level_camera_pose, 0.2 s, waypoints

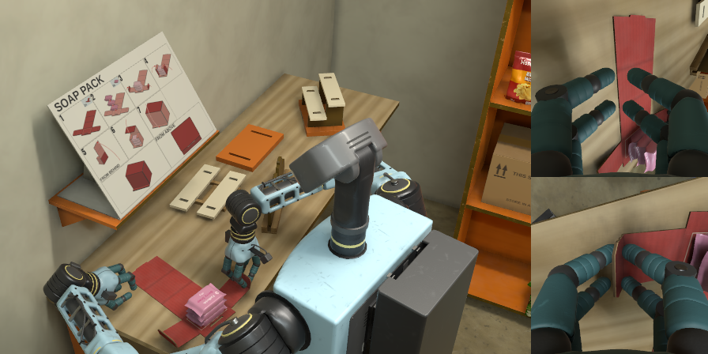R -69 1189 1148, -5 100 -5, -66 -7 -75, 2, tips 19 -8 132, 19 10 132, -19 9 132, -19 -17 131. L -351 1161 1091, 38 69 61, 52 -71 48, 10, tips 19 15 130, 19 -12 130, -19 -12 130, -19 11 130. Base. Camera 2021, 0 60 80, 100 1 0
R483797537495600495434493425002t500500500i500500500m500500500r500500500 L412790523538569561552429548010t500500500i500500500m500500500r500500500 B500500500

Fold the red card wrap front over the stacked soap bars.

R483797537495600495434493425000t500502499i500493497m500496498r500504499 L407793530538562568550424542012t500500501i500498501m500498501r500502501
